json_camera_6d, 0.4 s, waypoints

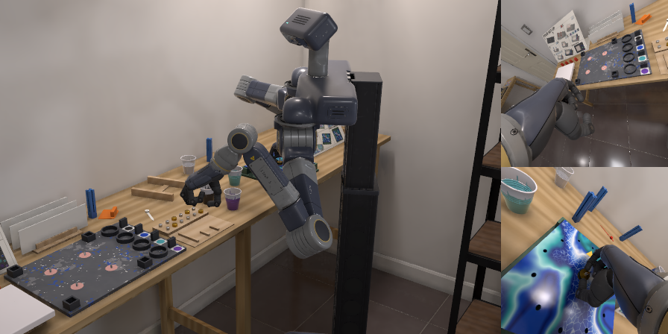R 128 -13 2484, -1 93 36, -82 -21 54, 9, tips 17 29 106, 18 63 108, 7 44 63, -10 42 57, -22 41 51. L -130 110 1533, 0 93 37, 99 4 -11, 15, tips 17 -26 107, 17 -68 108, 6 -44 74, -10 -40 66, -21 -39 60. Base. Camera 934, 0 -93 -36
{"right": {"position": [0.128, -0.013, 2.484], "rotation": [-0.576, 0.291, -0.764, -0.818, -0.213, 0.535], "gripper": 0.009, "thumb": [0.017, 0.029, 0.106], "index": [0.018, 0.063, 0.108], "middle": [0.007, 0.044, 0.063], "ring": [-0.010, 0.042, 0.057], "little": [-0.022, 0.041, 0.051]}, "left": {"position": [-0.130, 0.110, 1.533], "rotation": [0.119, -0.363, 0.924, 0.993, 0.043, -0.110], "gripper": 0.015, "thumb": [0.017, -0.026, 0.107], "index": [0.017, -0.068, 0.108], "middle": [0.006, -0.044, 0.074], "ring": [-0.010, -0.040, 0.066], "little": [-0.021, -0.039, 0.060]}, "base": [0.000, 0.000, 0.000]}

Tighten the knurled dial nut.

{"right": {"position": [0.129, -0.012, 2.482], "rotation": [-0.998, 0.017, -0.055, -0.057, -0.360, 0.931], "gripper": 0.000, "thumb": [0.017, 0.035, 0.104], "index": [0.019, 0.056, 0.105], "middle": [0.007, 0.045, 0.063], "ring": [-0.011, 0.043, 0.055], "little": [-0.022, 0.042, 0.051]}, "left": {"position": [-0.130, 0.110, 1.533], "rotation": [0.119, -0.364, 0.924, 0.993, 0.044, -0.110], "gripper": 0.015, "thumb": [0.017, -0.026, 0.107], "index": [0.017, -0.068, 0.108], "middle": [0.006, -0.044, 0.073], "ring": [-0.010, -0.040, 0.066], "little": [-0.021, -0.039, 0.060]}, "base": [0.000, 0.000, 0.000]}
